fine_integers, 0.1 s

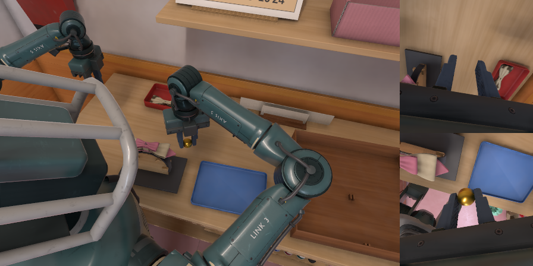R 368 7 223, -1 0 -100, 78 -62 -1, 26. L 366 392 235, 0 0 -100, 92 40 0, 32. Base. Camera 43 -272 783, 51 37 -77, 60 -80 1
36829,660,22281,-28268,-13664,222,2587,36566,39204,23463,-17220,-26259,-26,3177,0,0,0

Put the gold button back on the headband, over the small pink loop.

34966,5786,22157,-27116,-15778,105,0,36551,39177,23490,-17222,-26269,-48,3177,-14,-1,0
